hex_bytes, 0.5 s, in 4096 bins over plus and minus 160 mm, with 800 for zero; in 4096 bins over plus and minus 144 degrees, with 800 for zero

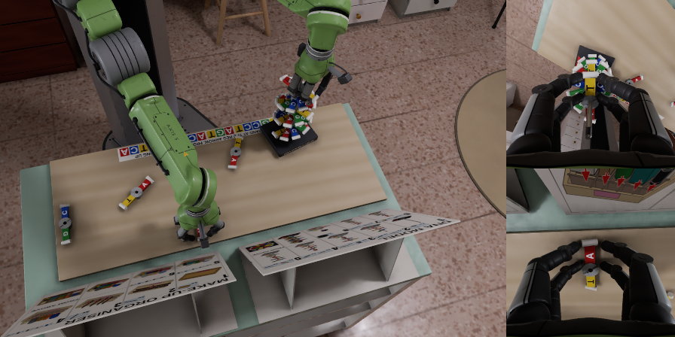R -74 1035 413, -1 100 4, -96 0 -27, 30, tips 18 -23 147, 18 23 147, -18 23 147, -18 -22 147. L 185 837 699, 1 100 5, -67 4 -74, 18, tips 18 16 146, 18 -18 146, -18 -17 146, -18 17 146. Base. Camera 1063, 5 87 50, 100 -6 0

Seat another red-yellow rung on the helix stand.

800800800800800800F4E8008378018007B07F08007BF7F28008417F2800800800800800800CAF7FB8A782780672783480673A8348068C8833800800800
